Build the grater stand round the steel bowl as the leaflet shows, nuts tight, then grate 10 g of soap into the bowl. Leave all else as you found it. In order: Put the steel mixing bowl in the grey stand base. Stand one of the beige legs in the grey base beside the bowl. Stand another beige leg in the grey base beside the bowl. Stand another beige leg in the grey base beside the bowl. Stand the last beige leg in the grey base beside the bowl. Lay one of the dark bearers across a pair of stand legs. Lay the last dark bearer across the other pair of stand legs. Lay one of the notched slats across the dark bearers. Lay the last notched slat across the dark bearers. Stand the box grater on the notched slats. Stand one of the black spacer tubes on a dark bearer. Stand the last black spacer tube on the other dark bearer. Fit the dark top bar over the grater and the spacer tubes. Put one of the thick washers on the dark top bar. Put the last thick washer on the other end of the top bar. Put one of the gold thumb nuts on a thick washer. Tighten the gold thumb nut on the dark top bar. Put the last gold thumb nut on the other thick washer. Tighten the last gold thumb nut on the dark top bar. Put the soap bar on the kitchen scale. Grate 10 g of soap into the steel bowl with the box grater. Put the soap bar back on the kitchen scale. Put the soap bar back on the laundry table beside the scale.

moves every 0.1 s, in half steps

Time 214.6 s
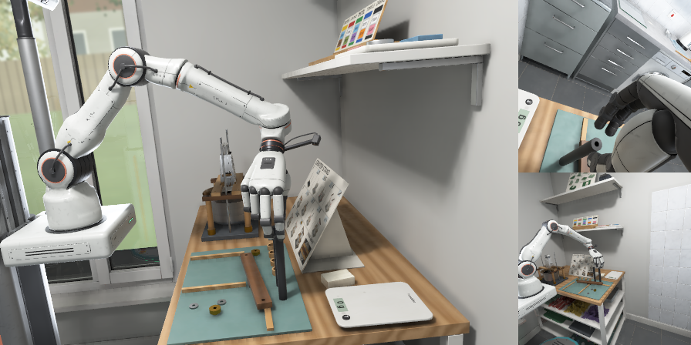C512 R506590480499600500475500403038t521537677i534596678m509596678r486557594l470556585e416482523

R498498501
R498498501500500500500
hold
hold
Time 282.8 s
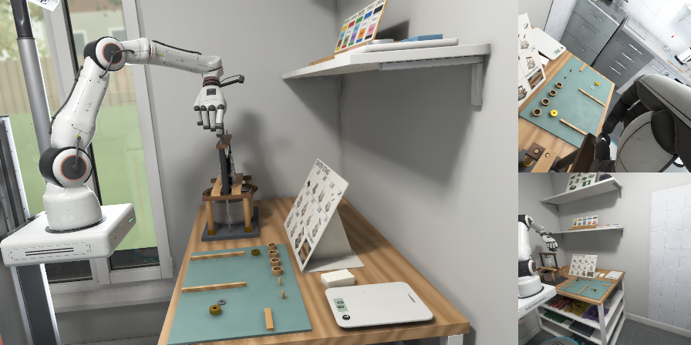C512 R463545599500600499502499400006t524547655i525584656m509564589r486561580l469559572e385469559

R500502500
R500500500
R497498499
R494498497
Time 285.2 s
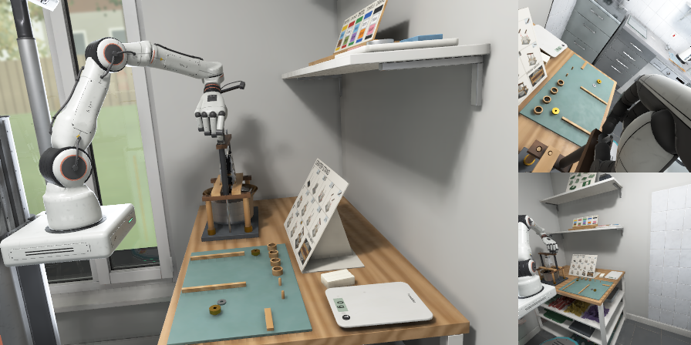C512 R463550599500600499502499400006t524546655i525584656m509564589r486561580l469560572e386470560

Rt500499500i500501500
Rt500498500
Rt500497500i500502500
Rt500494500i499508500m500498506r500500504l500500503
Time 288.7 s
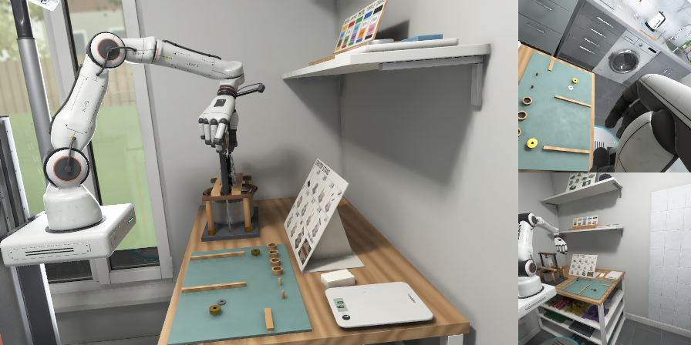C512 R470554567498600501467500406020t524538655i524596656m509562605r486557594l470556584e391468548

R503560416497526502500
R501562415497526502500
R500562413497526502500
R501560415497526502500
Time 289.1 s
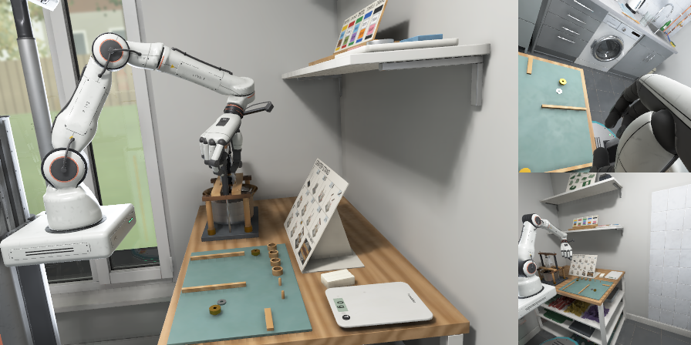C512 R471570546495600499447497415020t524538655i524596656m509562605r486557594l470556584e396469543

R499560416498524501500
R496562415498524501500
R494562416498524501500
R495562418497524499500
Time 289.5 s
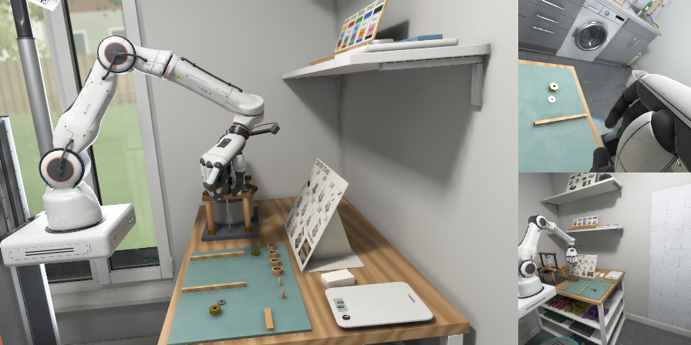C512 R470584528494600500432496427020t524538655i524596656m509562605r486557594l470556584e403473538

R494562416497524499500
R494562419499524498500
R491564418499524498500
R491562418498524497500
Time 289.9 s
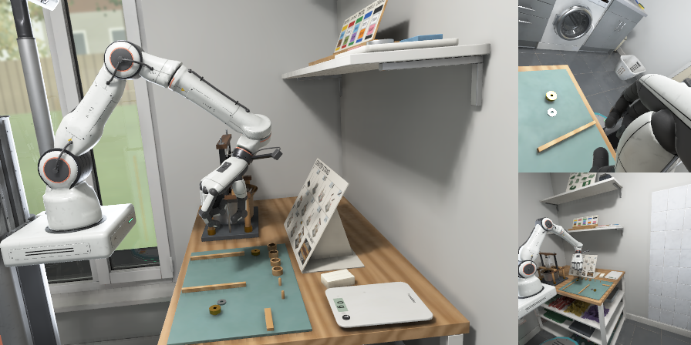C512 R469597512494600500421495439020t524538655i524596656m509562605r486557594l470556584e411477530

R489564419498526497500
R489564419498526497500
R488568422498524497500
R488568424499524494500
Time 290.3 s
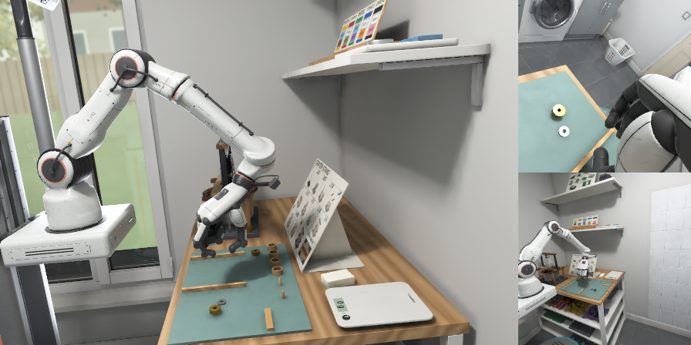C512 R467611494496600500410496456020t524538655i524596656m509562605r486557594l470556584e418484521

R487568432499526494500
R488564442499524494500
R494550464498514497500
R497534486
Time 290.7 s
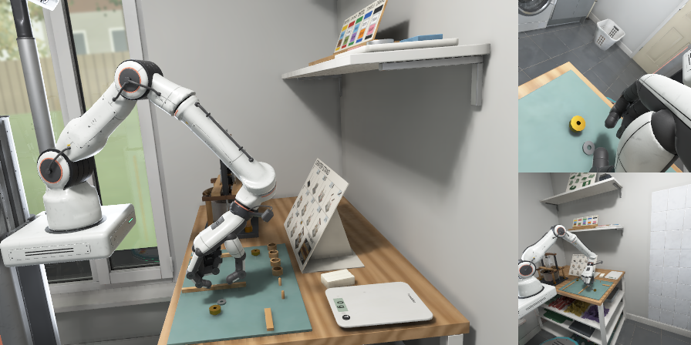C512 R465626481499600500404499473020t524538655i524596656m509562605r486557594l470556584e423492512

R499514498499500498500
hold
hold
hold
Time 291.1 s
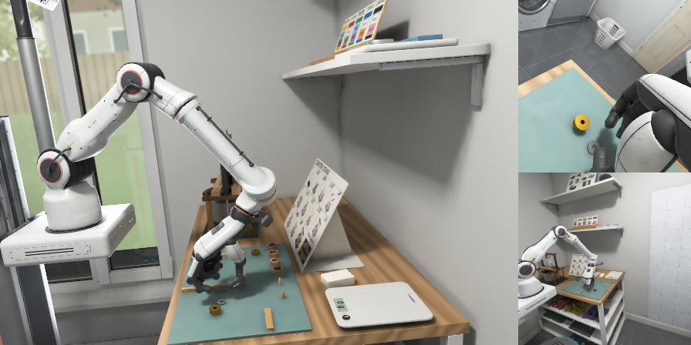C512 R465629480500600500404500473020t524538655i524596656m509562605r486557594l470556584e424493512

hold
hold
R497498504
hold
hold
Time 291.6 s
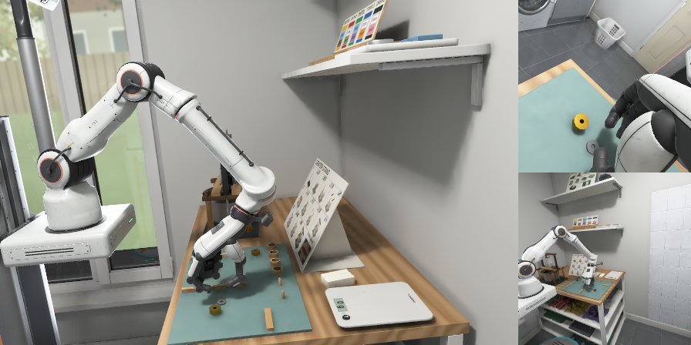C512 R465629480500600500404500473020t524538655i524596656m509562605r486557594l470556584e424493512

R498500501
hold
hold
R498508501t500503500i500499500
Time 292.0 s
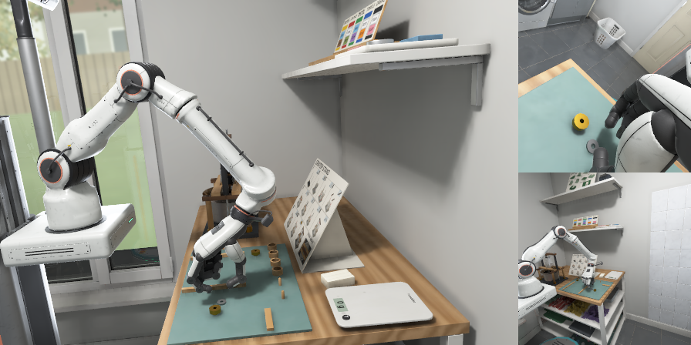C512 R465630480500600500404500473020t524538655i524596656m509562605r486557594l470556584e424493512

R498520501t501505499i501497499m500500497r500500497l500500498
R498532501t500502500i500499500m499500500r499500500l500500501
R498536501t500502499i500498499m500500499r500500499l500500499
R498534501t500502499i500498499m500500496r500500496l501501496
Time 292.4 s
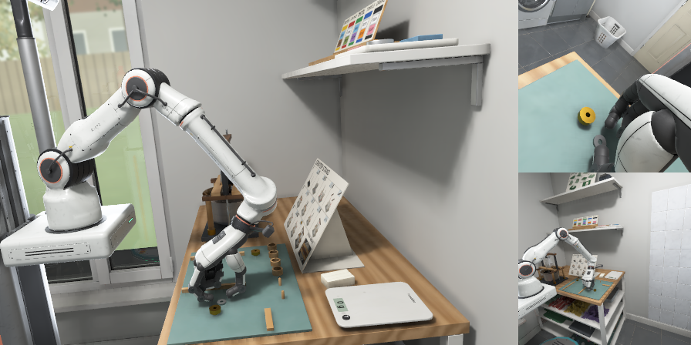C512 R465637481499600500404499473015t524542654i524594656m509562603r486557592l470556583e427497511

R498524501t500498500i500500501m500500502r500500501l501500501
R498512501i500501501m500500503l500500502
hold
Rt500502500i500499501l500500501
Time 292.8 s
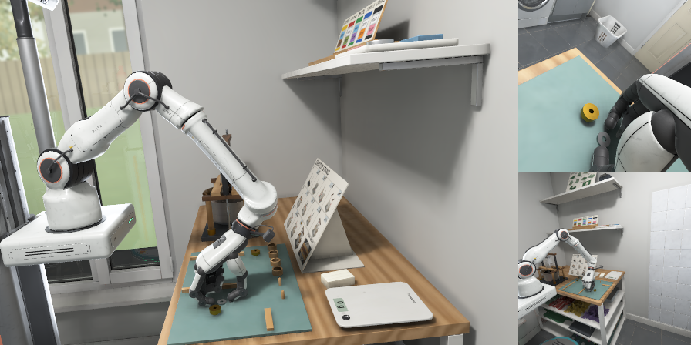C512 R465639481499600500404499473017t524539654i525593656m509562605r486557594l469556584e428499511

Rt500506500i500496501
hold
Ri500496501
Ri500496501
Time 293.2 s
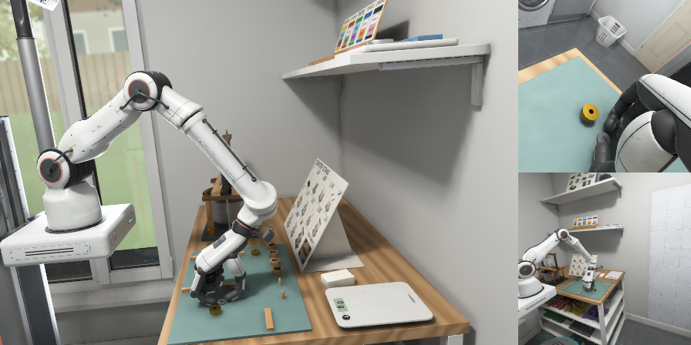C512 R465639481499600500404499473009t524545654i525589656m509562605r486557594l469556585e428499511

Rt500501500i500496501
Rt500502500i500496500
Rt500503500i500496500
Rt500503500i500496501
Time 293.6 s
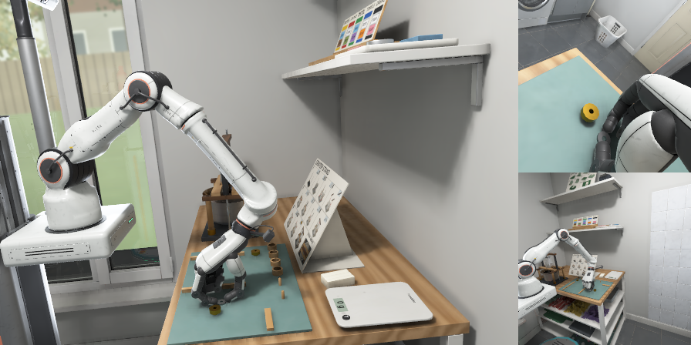C512 R465639481499600500404499473005t524547655i525585656m509562605r486557594l469556585e428499511

Rt500499500i500500501
Rt500501499i500499500m500500499r500500499l501500499
Rt501503498i501498499m500500496r500500496l501500496
Rt501504499i501497499m500500495
Rm500500495r500500496l501501496
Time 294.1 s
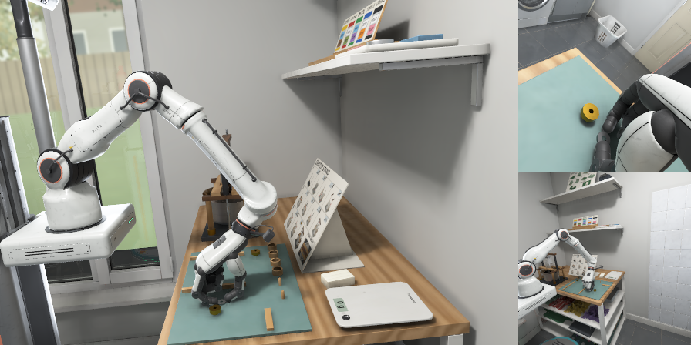C512 R465639481499600500404499473005t524547654i526585656m509562601r486557590l470556581e428499511

Rm500500495r500500496l501501496
Rm500500496r500501496
Rm500500496r500501496l500501497
R497500499m500500496r500501496l500501497
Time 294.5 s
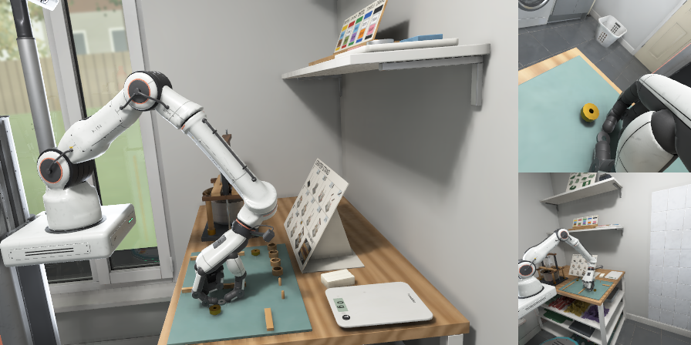C512 R465639481500600500404500473005t524548655i526585656m509562595r486557585l470557577e428499511

R497496499
R497488499i500497499m500502498r499502498l500501498
R497480499
R497476499
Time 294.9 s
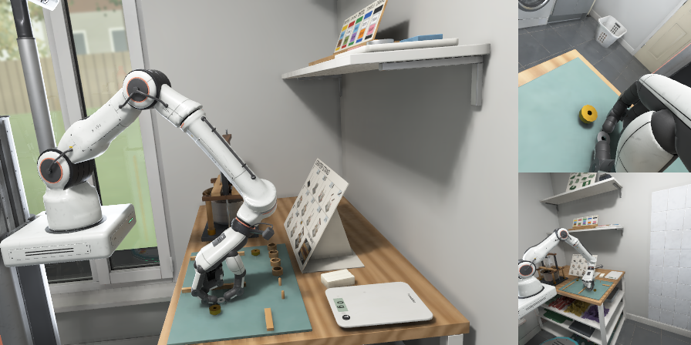C512 R465637481500600500404500473005t525548655i526585656m509563592r486559582l469559574e427497511

R498478501
R499476503502498499500
R502474512502490499500
R504470523503482501500
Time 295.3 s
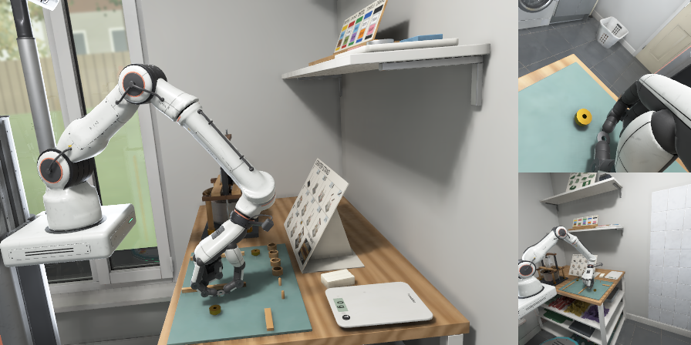C512 R465632482500600501405501470006t525548655i525585656m509564592r485559582l469559574e425493513

R506462540503474501500
R510452554504468500500
R512448562505464502500
R512448567505464502500
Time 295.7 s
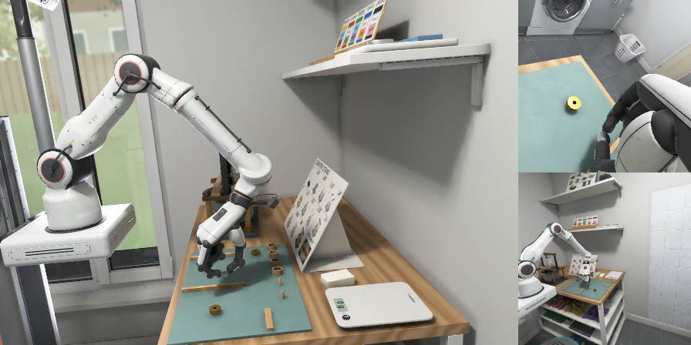C512 R468623493499600504414501449006t525548655i525585656m509564592r485559582l469559574e420486521

R514448570504462500500
R513448573504462500500
R512450576504464500500
R512452576506464499500
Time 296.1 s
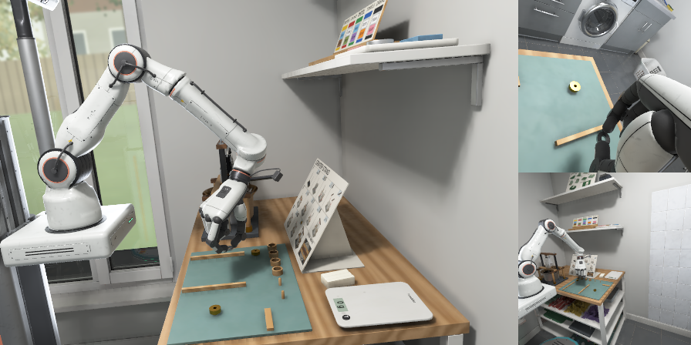C512 R471611509498600507432503427006t525548655i525585656m509564592r485559582l469559574e412479530

R514450579507464501500
R513448580507464501500
R512448583506462499500
R512450583505462497500
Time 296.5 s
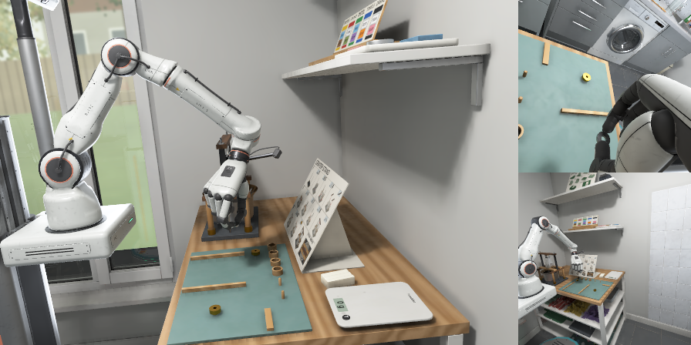C512 R475601527495599510455507411006t525548655i525585656m509564592r485559582l469559574e405473537

R512450583504464500500
R513450584504464500500
R510452584506464499500
R511450585505464497500
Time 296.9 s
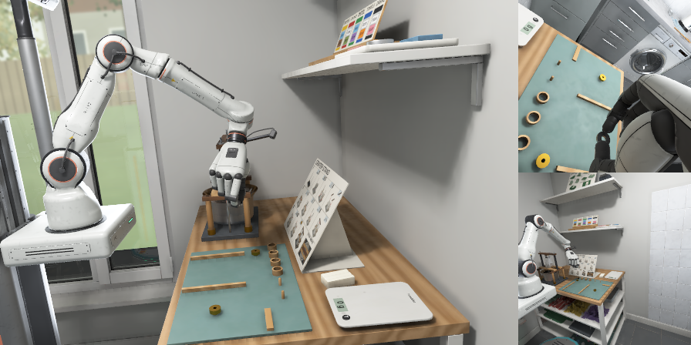C512 R477591543493599511478509403006t525548655i525585656m509564592r485559582l469559574e398470543

R510448588505462497500
R509448589506462499500
R506450588506464499500
R507452590505464497500
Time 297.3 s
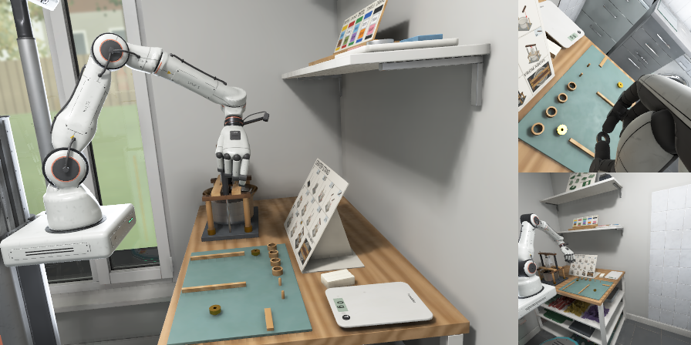C512 R480579565491599511510512401006t525548655i525585656m509564592r485559582l469559574e393469547

R505450591505462497500
R505448591505464497500
R502448593505464497500
R500450594503462496500
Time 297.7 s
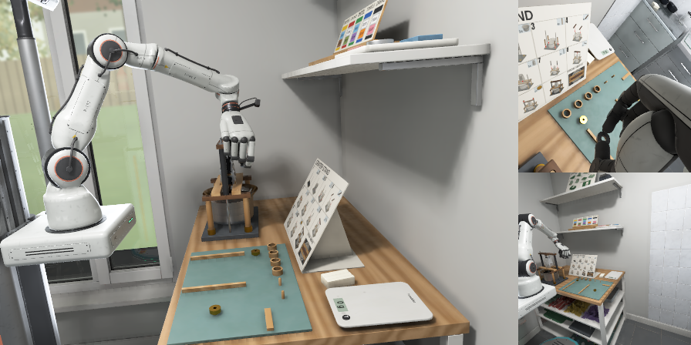C512 R482568586489599511537514408006t525548655i525585656m509564592r485559582l469559574e390468552

R495452594503462496500
R494452592504464495500
R494452595504464495500
R489454595504462495500
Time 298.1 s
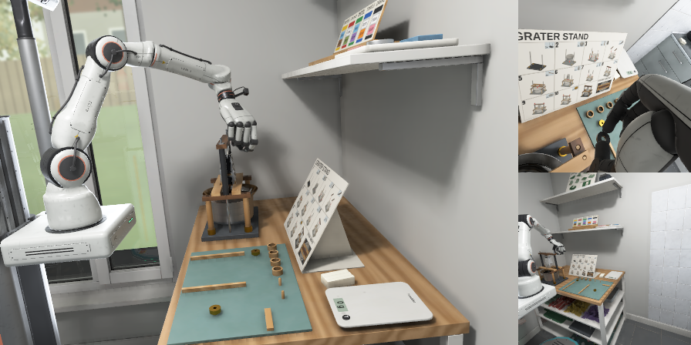C512 R481558607489599508562513422006t525548655i525585656m509564592r485559582l469559574e388469557

R483458597504462495500
R480458596503462494500
R478462595503464494500
R472464594503464494500
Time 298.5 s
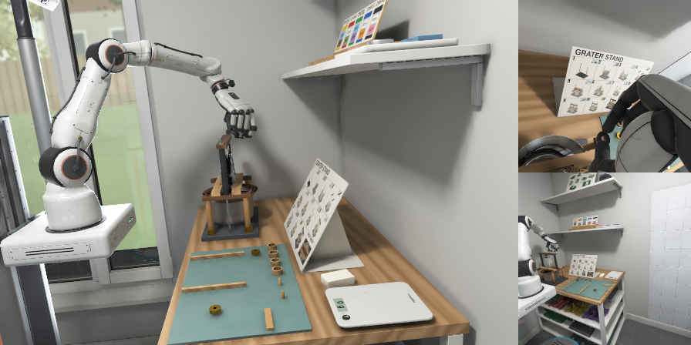C512 R478549629491599506582511443006t525548655i525585656m509564592r485559582l469559574e385470562

R468470591502464495500
R466472590502462495500
R463474589502462492500
R461474586502464492500
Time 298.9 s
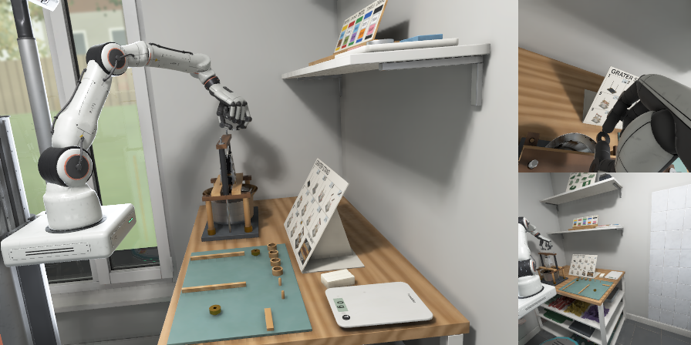C512 R471543649494600502595506469006t525548655i525585656m509564592r485559582l469559574e383472568

R460478580501464493500
R462480579501464493500
R466484567501468493500
R473490550499472494500
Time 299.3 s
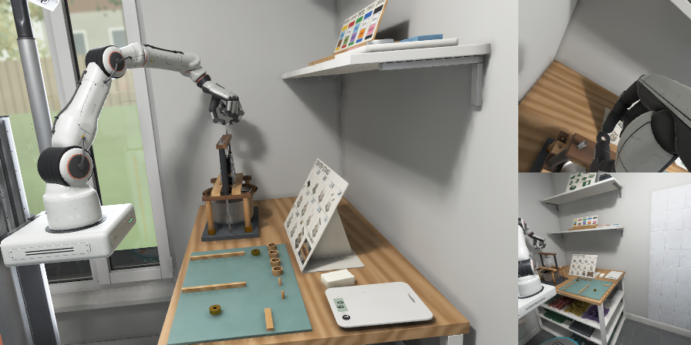C512 R464539666499600499600501494006t525548655i525585656m509564592r485559582l469559574e380474572

R484508525500484496500
R496522505
R501518497
hold
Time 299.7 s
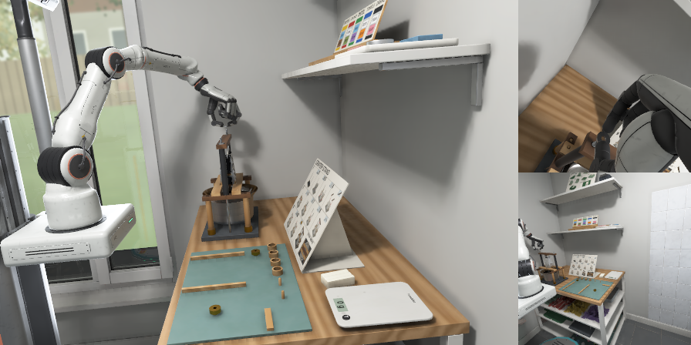C512 R462542670501600499600499502006t525548655i525585656m509564592r485559582l469559574e379474573

hold
hold
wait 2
R498498497t499504498i500496499m500500499r500501499
R499498494
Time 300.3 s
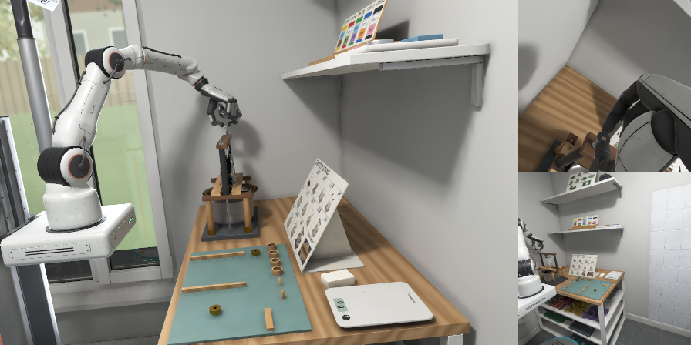C512 R462542670501600499600499501006t524548655i525585656m509564592r486560582l469559574e379474573

hold
hold
hold
R498506497t501505498i501495498r500501499
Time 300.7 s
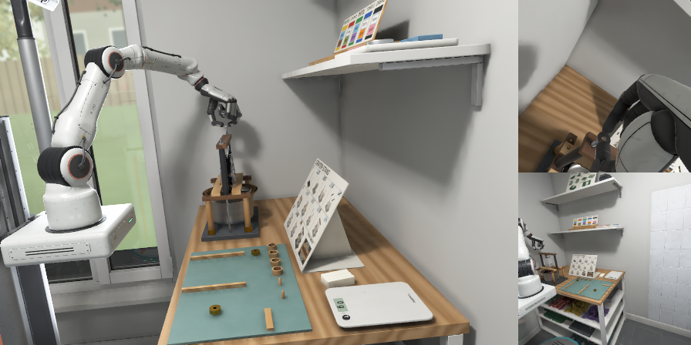C512 R462542669501600499600499501005t523548655i525585657m509564591r486560582l469559574e379474573

R498512497m500500499l500500499
R501512497i501494498r500501498
R499508498m500500498l500501499
R496504497
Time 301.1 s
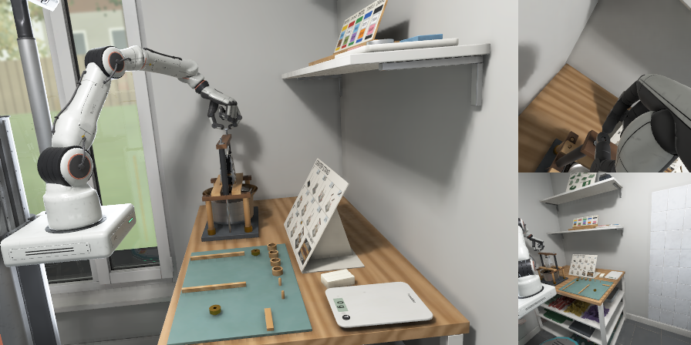C512 R462545669501600499600499501005t524548655i525585657m509564589r486561580l468559573e379474573

R495500498
R495498496
R496498493
R501498493
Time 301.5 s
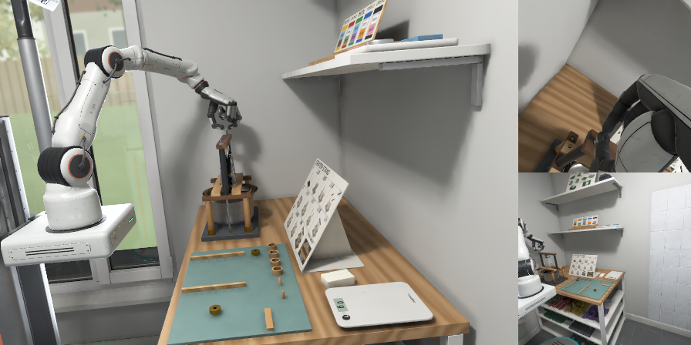C512 R462545669501600499600499502005t525548655i525585657m509564589r486561580l468560573e379474572

R503500496
R502500499
R501498502
R498498501t500504498i501495497m500500501l501499500
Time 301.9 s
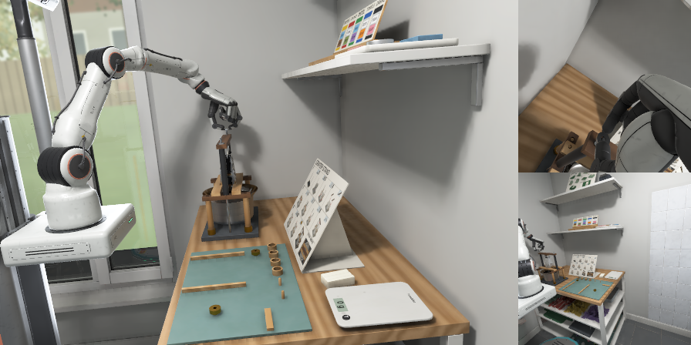C512 R462545670501600499600499501006t524547655i525585657m509564589r486561580l468560573e380474573

R496498500r500500501l501499501
R496502497
R497506495l501500500
Rt501505498r499500499
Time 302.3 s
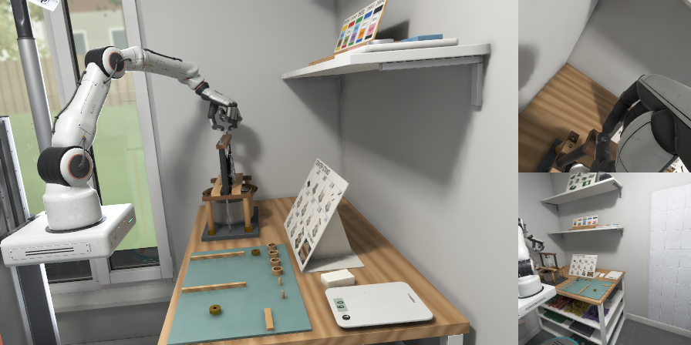C512 R462547669501600499600499501006t524547655i525585657m509564590r486561581l469559573e379474573

hold
Rm500500499
hold
hold
R498504497
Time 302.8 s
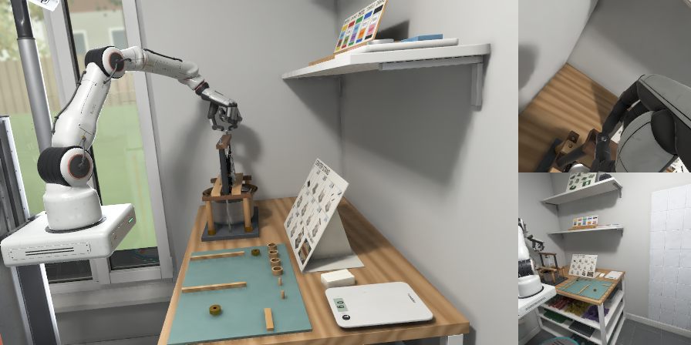C512 R462547669501600499600499501006t524547655i525585657m509564589r485561580l469559573e379474573

R498512497
R499516498
R499514498t500503499i501496498m500500501
R498506497i500497498m500500503r500499502l501499502
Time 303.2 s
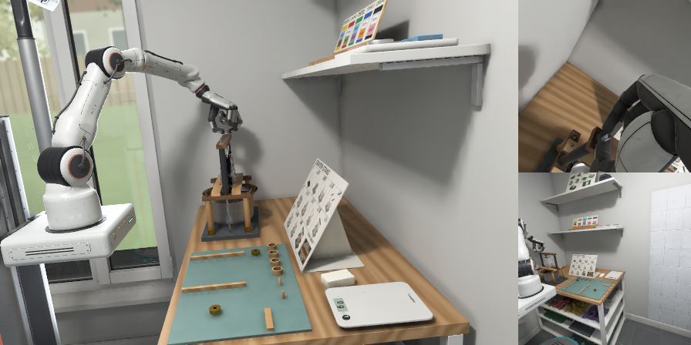C512 R462550669501600499600499501006t524547655i525585657m509564589r485561580l469559573e380474573

Rm500499505r500499503l501499503
Rm500499505r500499503l501499503
Rr500499502
Rt500502499i500498499
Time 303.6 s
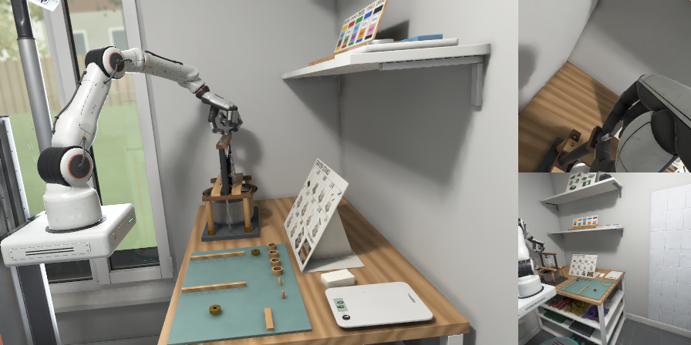C512 R462550669501600499600499501005t524547655i525585656m509562595r485559584l469558576e380474573

Rt500501500i500499500m500500499r500500499
Rt500499500i500501500m500500498l500500499
Rt500498500
Rt500497500i500503500
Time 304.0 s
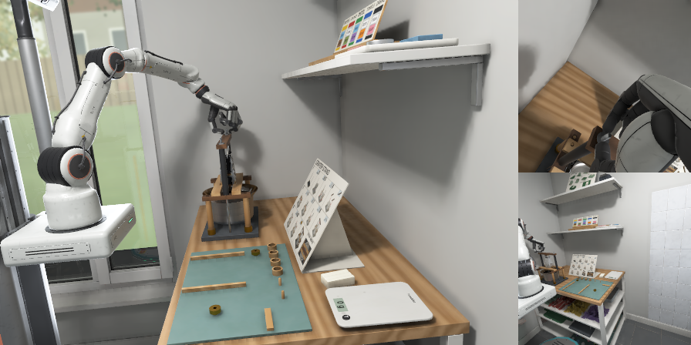C512 R462550669501600499600499501006t524546655i525585656m509562593r486559583l469557575e379474573

Rt500493500i499507500m500499505r500499503l501499503
R499498498i499508500m500500508l501497504
Ri499505500m500500509l501497504
Rm500500506r500500503l501499504
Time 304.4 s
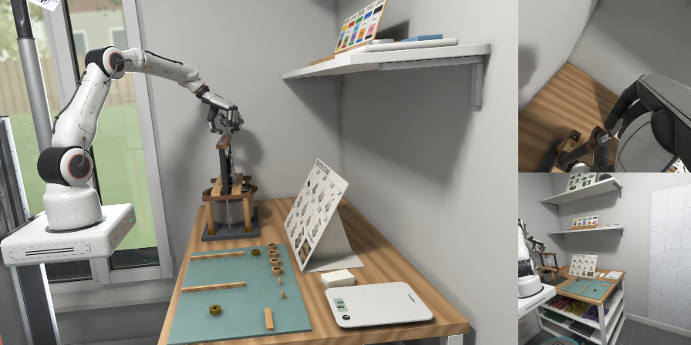C512 R462550669501600499600499501017t524540655i524594656m509562601r486558586l469555579e380474573

Rm500500504
Rr500500503l501500502
Rr500500503l501500502
Rr500500503
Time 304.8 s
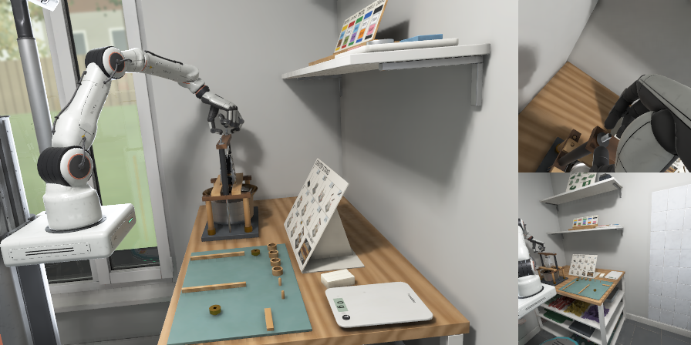C512 R462550669501600499600499501017t524539655i524594656m509562605r486558590l470554583e380474573

Rr500500503l500501502
Rr500499502
R498496497r500499502
R498494497
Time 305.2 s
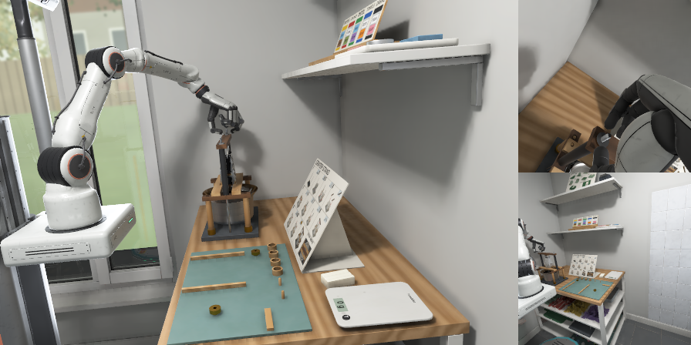C512 R462550669501600499600499501017t524539655i524594656m509562605r486557594l470555585e380474573

R499486498
R499478498
R498462497
R498452497
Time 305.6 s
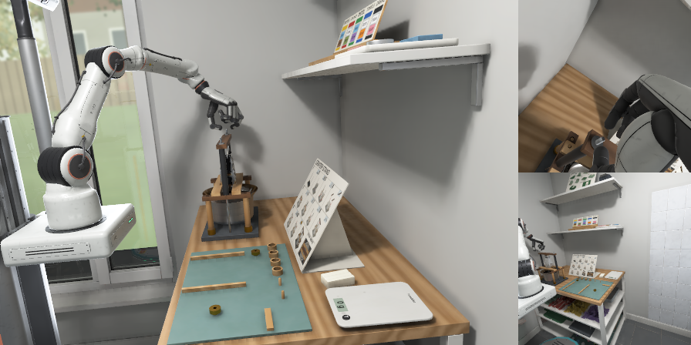C512 R462544669501600499600499501017t524539655i524594656m509562605r486557594l470555585e379474573

R499456498
R499472498
R499486498
hold
